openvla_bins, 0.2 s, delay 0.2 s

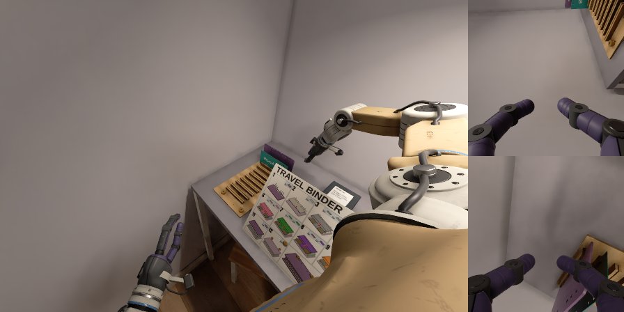R 352 -1 829, -4 39 92, -55 76 -35, 23, tips 0 -20 146, 0 20 147. L -151 182 474, 14 -63 76, 0 77 64, 25, tips 0 21 146, 0 -21 147. Base. Head -40 39. Camera 669, 0 -77 -63

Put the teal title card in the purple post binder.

92 120 127 131 135 146 47 128 128 128 128 128 128 128 128 128 128 128 128 50 128 128 128 128 128 128 128 128 128 128 128
